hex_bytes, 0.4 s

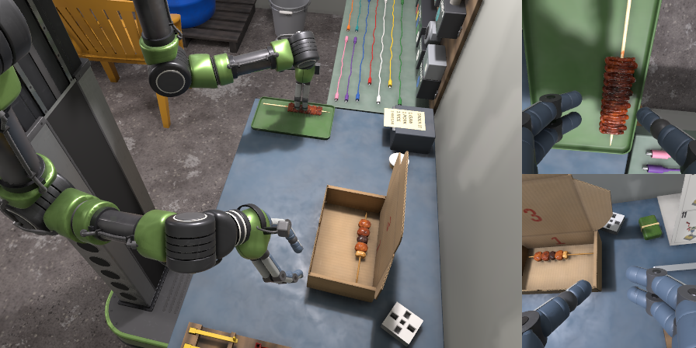R 34 683 326, 64 77 -10, -21 5 -98, 34, tips 0 -26 146, 12 25 146, -12 25 147. L 101 840 947, 0 100 -1, 22 1 98, 54, tips 0 36 145, 12 -35 147, -12 -35 147. Base. Camera 1684, -3 79 61, 100 4 0

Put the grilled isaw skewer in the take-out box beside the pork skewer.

800800800800800800BB48008008008008008008008008008018128217F880A816924800800800800800800800800800800800800
